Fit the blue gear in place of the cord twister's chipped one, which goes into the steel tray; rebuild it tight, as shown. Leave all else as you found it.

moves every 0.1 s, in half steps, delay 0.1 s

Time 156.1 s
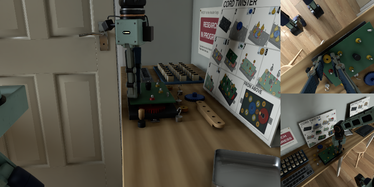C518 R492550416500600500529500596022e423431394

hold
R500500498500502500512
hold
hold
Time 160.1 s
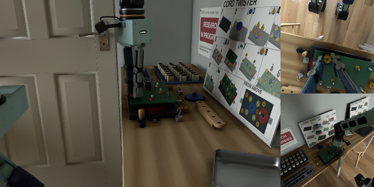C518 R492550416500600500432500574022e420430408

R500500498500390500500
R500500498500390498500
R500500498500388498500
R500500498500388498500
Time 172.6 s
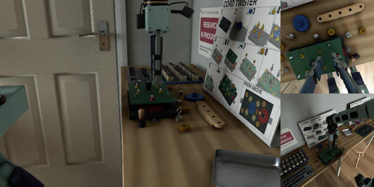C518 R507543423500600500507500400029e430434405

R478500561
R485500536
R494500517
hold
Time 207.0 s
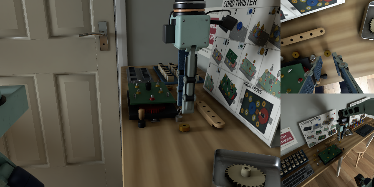C518 R521548384500600500507500400033e442440394

hold
R498518500
R498536500
R500544500
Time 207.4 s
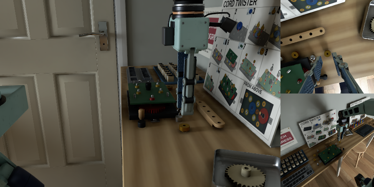C518 R521551384500600500507500400034e443441394

R500544498
R498538498
R500526500
R500514502
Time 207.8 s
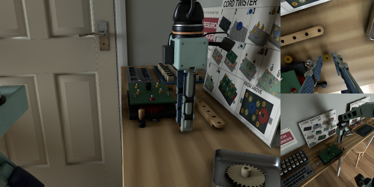C518 R521559384500600500507500400033e446443394

R500506500500500500466
hold
hold
hold
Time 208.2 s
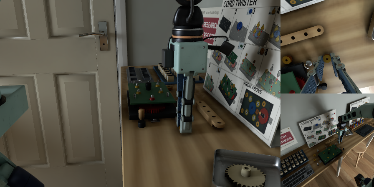C518 R521561384500600500507500400022e447444394

hold
hold
R500496500
R500474500
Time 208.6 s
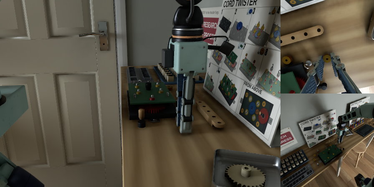C518 R521560384500600500507500400022e447444394

R500450502500496500500
R498436502500474500500
R496438504500446500500
R487450513500422500500
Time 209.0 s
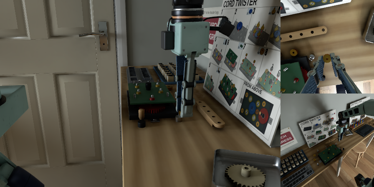C518 R520549384500600500521500402022e443441394

R478464524500404500500
R467480535500398500500
R462492542500398500500
R457498549500398500500
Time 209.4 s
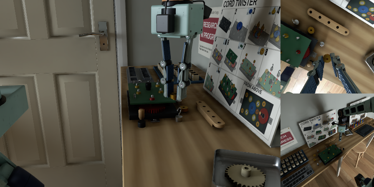C518 R515543390500600500581500441022e436437392

R455498549500398500500
R455500551502396500500
R455500549502396500500
R455500549500398500500
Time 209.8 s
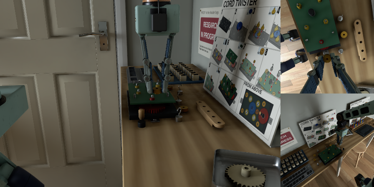C518 R504543402500600500597500525022e426432393

R455500551500398500500
R457500551500398500500
R458502544500402500500
R467510533500412502500
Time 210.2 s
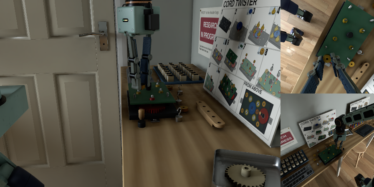C518 R495543412501600499560500580022e421430394

R482518520502430502500
R493514509502460502500
R498504502500488500500
R500500500
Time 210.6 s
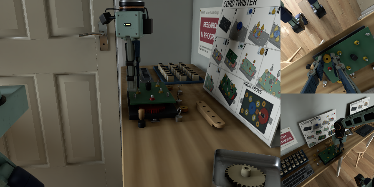C518 R492545416500600500521500598022e420430394

R500500500
R500502500
R502508500
R504516500
R502520500
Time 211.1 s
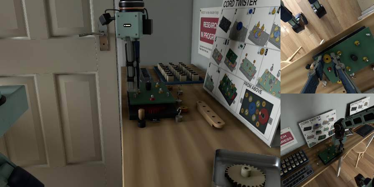C518 R492546416500600500521500598022e421430394

R500520498500508500500
R500512498500548500500
R500504500500592500500
R500504500500612500500
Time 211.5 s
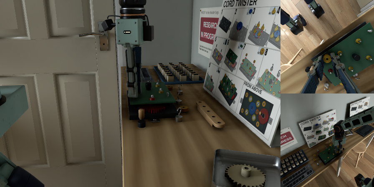C518 R492550416500600500536500593022e423431394

R500504500500614502500
R500502500500616502500
R500502500500614500500
R500502500500616500500
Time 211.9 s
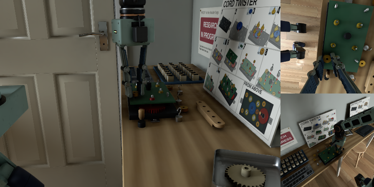C518 R492550416500600500594500535022e422430397

R502502500500614502500
R502502500500614502500
R502502500500616502500
R502502500500614502500
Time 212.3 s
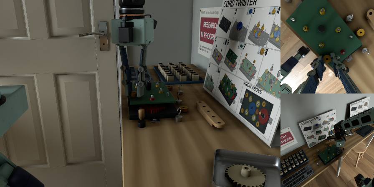C518 R492550416500600500587500450022e421430399

R502502500500614502500
R502502500500614502500
R504502500500614500500
R504502498500614500500
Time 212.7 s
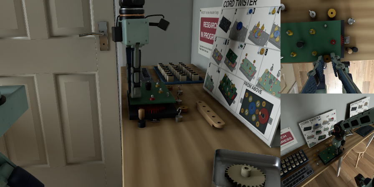C518 R492550416500600500518500402022e421430401

R504502498500616500500
R504502498500616500500
R504502498500614500500
R504502498500616502500
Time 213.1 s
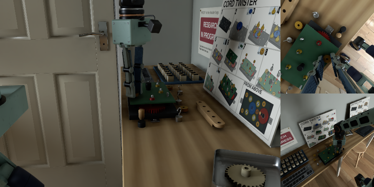C518 R492550416500600500429500430022e420430404

R504502498500616502500
R502502498498616500500
R502502498498616500500
R502502496500616502500
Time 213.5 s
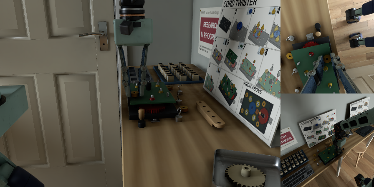C518 R492550416500600500400500499022e420430406

R502502496500614502500
R502502498498616502500
R502502498498606502500
R502502498500568500500
